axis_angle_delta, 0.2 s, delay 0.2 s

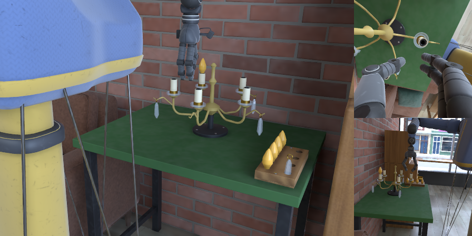R 566 -74 269, 2 1 -100, -97 -26 -3, 38, tips 0 -31 177, 15 29 178, -15 29 178. Base. Camera -544 -728 520, 80 51 -32, 54 -84 2

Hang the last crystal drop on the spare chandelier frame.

position: -2.6 -10.2 -0.9; rotation: -0.05 0.06 1.00 11.5; thumb: 0.0 0.0 0.0; index: 0.0 0.0 -0.1; middle: 0.0 -0.1 0.0
base: 0.0 0.0 0.0
